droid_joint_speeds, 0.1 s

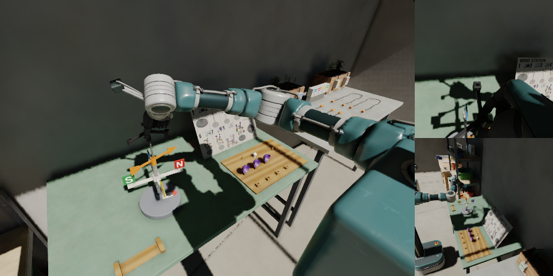R joints 85 7 -75 85 40 -98 112, 630 114 339, 22 28 -93, 80 -60 1, 4, tips 15 33 124, 16 61 125, 7 45 65, -10 42 58, -22 41 52. Torso joints 730. Base. Camera 88 270 683, 67 -49 -56, -58 -81 2

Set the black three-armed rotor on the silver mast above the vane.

[0.01, 0.01, -0.04, 0.02, 0.02, 0.02, 0.03, 1.00, 0.000, 0.000, 0.000, 0.000, 0.000, 0.000, 0.000, 0.000, 0.000, 0.000, 0.000, 0.000, 0.000, 0.000, 0.000, -0.003, 0.000, 0.000, 0.00]
